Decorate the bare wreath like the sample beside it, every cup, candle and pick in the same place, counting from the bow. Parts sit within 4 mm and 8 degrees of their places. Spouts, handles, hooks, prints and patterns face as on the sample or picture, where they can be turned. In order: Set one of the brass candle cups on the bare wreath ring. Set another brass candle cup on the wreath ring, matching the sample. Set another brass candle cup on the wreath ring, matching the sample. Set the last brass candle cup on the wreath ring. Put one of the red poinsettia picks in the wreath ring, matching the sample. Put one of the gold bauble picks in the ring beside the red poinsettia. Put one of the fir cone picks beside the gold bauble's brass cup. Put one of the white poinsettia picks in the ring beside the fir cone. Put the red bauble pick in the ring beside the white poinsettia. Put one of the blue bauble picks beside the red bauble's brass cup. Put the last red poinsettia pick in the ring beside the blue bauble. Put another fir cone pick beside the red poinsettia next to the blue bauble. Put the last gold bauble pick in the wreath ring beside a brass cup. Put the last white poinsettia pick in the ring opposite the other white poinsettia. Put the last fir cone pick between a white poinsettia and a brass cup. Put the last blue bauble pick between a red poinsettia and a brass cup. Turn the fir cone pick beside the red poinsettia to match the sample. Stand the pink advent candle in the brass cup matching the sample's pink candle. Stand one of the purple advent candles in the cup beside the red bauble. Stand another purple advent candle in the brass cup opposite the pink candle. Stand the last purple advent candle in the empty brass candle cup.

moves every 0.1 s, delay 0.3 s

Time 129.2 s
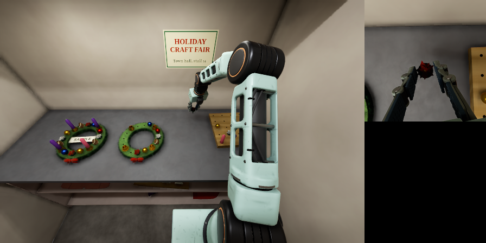C546 R516646422489594533594500533038e540534328

R446501492500486500500
R446500492500486500500
R448500492500487500500e486510507
R447501491500486501500e485512508
R447501491500486501500e481513507
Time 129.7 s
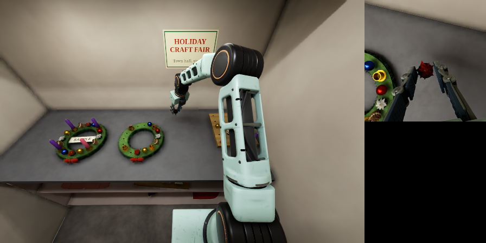C546 R486646418481594529582499557038e531536330

R447500492500486501500e479515507
R447500492500487500500e478517507
R448501492500488500500
R451502492500489501500
R462504494501493501500
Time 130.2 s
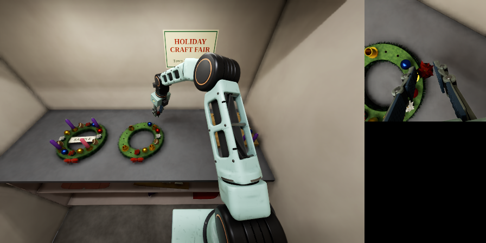C546 R457646413474594522565500576038e520544334

R475505496501496500500
R487503498
hold
hold
R501499500
